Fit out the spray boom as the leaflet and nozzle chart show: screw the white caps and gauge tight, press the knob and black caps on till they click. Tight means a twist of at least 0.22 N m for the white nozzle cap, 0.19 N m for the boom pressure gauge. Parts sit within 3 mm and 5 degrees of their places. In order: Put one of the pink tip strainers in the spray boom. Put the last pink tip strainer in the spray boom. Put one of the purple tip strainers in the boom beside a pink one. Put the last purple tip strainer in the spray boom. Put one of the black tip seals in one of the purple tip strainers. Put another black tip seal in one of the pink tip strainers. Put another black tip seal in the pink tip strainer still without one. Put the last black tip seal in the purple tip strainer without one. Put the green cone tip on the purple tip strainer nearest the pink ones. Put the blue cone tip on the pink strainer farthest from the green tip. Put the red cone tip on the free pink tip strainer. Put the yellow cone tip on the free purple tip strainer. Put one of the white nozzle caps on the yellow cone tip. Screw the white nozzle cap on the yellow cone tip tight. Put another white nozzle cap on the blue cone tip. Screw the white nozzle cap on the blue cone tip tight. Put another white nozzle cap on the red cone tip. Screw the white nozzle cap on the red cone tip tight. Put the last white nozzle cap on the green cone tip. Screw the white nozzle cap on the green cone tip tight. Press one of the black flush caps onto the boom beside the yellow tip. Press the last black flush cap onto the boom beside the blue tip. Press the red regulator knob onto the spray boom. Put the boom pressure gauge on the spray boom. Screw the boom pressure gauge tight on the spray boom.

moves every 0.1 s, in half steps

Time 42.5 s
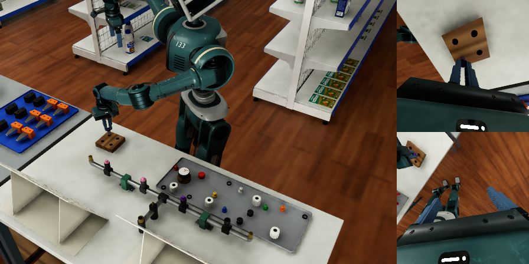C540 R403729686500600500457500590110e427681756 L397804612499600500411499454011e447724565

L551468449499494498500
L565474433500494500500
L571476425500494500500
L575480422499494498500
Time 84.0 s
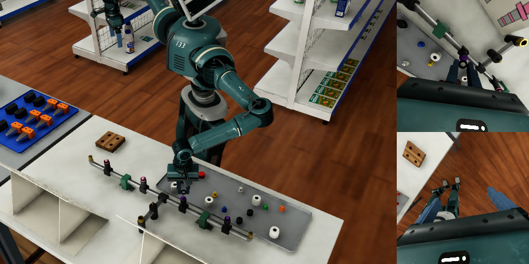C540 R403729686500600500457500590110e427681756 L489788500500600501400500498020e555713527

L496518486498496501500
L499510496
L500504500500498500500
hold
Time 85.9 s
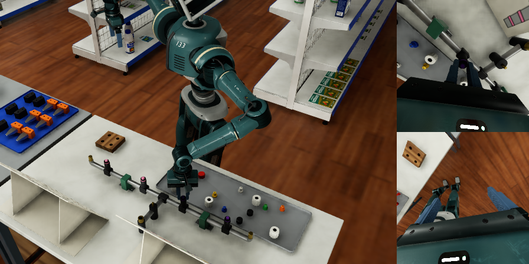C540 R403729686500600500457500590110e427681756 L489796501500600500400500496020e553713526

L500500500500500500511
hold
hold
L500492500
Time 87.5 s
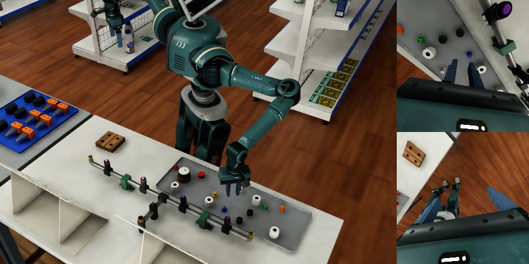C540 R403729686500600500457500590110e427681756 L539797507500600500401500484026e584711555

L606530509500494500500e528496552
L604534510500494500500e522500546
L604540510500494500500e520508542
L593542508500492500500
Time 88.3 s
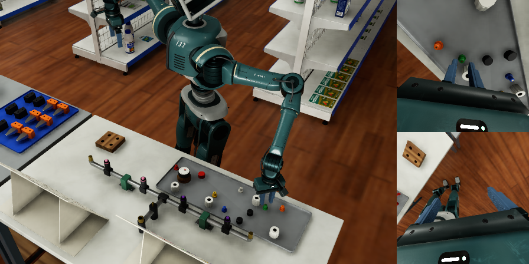C540 R403729686500600500457500590110e427680757 L570811510500600500403500476026e590711566

hold
L500500500
hold
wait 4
L498508501
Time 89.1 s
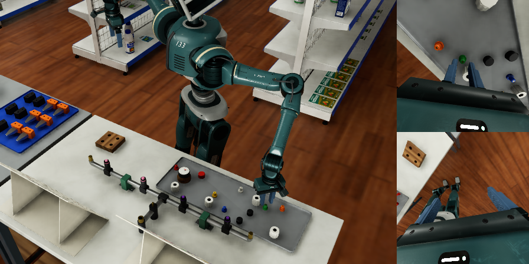C540 R403729686500600500457500590110e427680756 L571812510500600500403500476026e590711566

L499516502
L499524502
L501528502
L500522500
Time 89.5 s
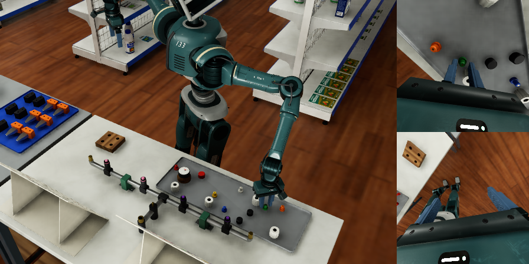C540 R403729686500600500457500590110e427680756 L570818510500600500403500475026e589713565

L501514502
L500508500
hold
hold
L502498499500498500483
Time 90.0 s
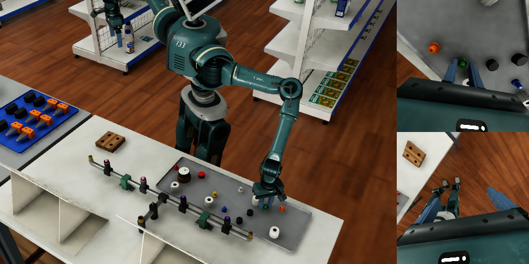C540 R403729686500600500457500590110e427680756 L570819510500600500403500476026e589714564

hold
L501500502500500500500
hold
hold
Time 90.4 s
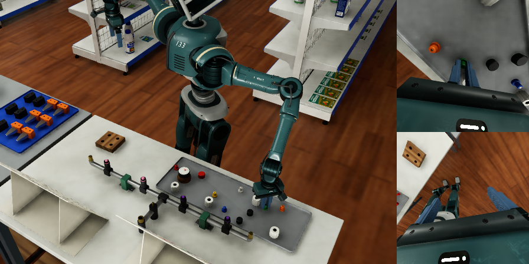C540 R403729686500600500457500590110e427680756 L570819511500600500403500475012e589714564

hold
L500500500500500500497
L500500500500500500497
L500500500500500500505
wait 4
L499488498
L496472499
L481450497e503476512
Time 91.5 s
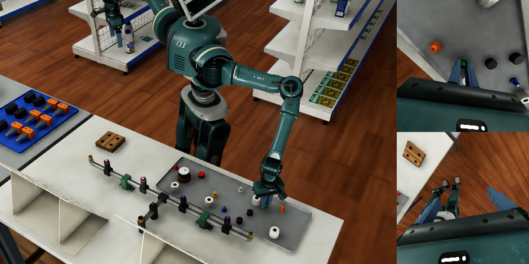C540 R403729686500600500457500590110e427680756 L570816510500600500403500475012e589712565

L459432494e502472506
L436428492e497472495
L416434489e491478482
L403444486e483486465
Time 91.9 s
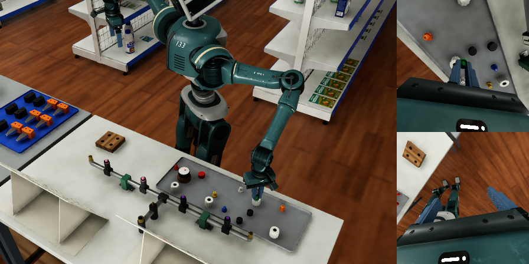C540 R403729686500600500457500590110e427680756 L557801508500600499403500475012e589707564

L399452485e479492458
L397458486502500501500e475500453
L395464485e469506446
L393470485e461510440
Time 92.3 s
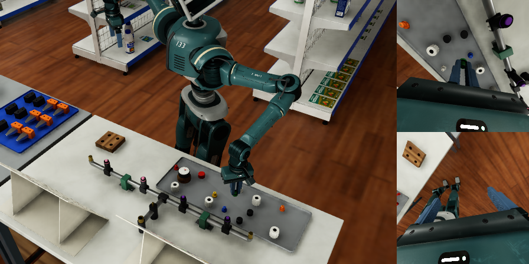C540 R403729686500600500457500590110e427681756 L538792505500600500403500475012e583706554

L393472485e457510439
L392474483e450512437
L390480484e444514436
L390486484e433516435
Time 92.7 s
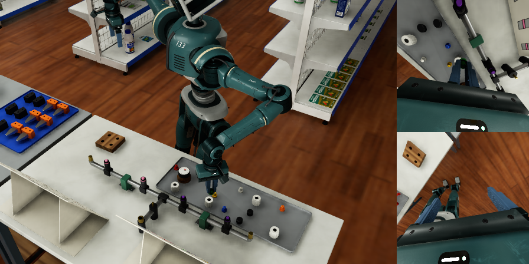C540 R403729686500600500457500590110e427680756 L512786501500600500403500475012e572709540

L393492485
L405502486
L427512490
L457516493
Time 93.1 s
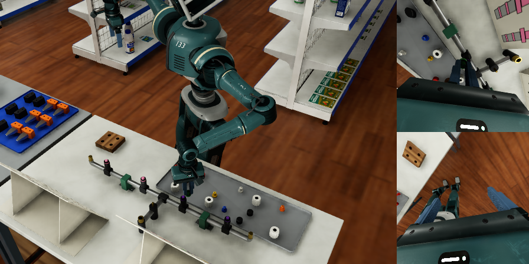C540 R403729686500600500457500590110e427681756 L492786498501600500403501475012e558712528

L481516497
L494510500
hold
hold
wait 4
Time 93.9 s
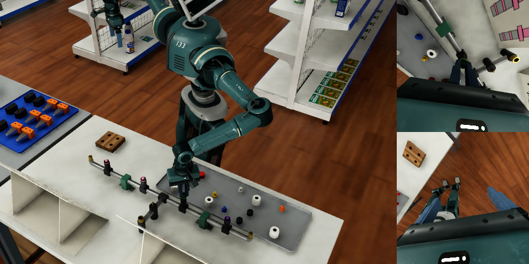C540 R403729686500600500457500590110e427681756 L490788498500600500403500475012e555712527

L498504509
L496510518
L496514518
L497516513
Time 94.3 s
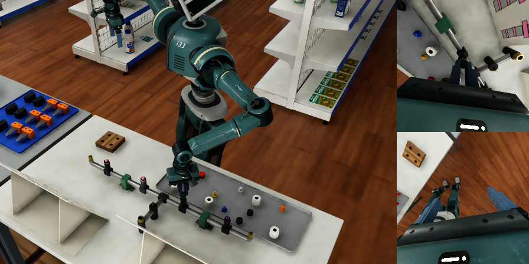C540 R403729686500600500457500590110e427681756 L489790500500600500403500475012e555712527

L500516506
L501512502
L500506500
hold
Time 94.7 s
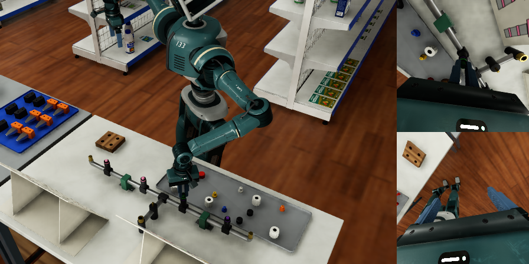C540 R403729686500600500457500590110e427681756 L489792501500600500403500475012e555712527

hold
hold
hold
L499500498500500500514
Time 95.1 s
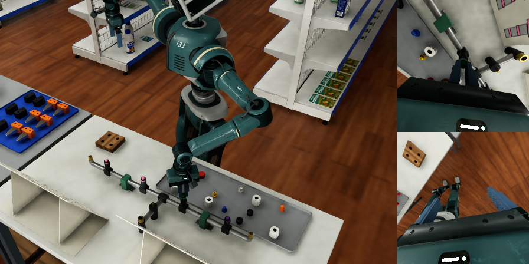C540 R403729686500600500457500590110e427681756 L489792501500600500403500475013e555712527

hold
hold
hold
L500498500
L500488500
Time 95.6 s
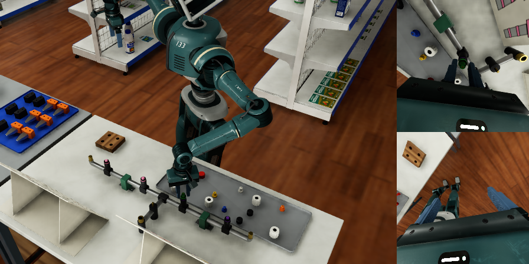C540 R403729686500600500457500590110e427681756 L489792501500600500403500475026e555712527

L502474501
L509462502
L523460502
L551474505
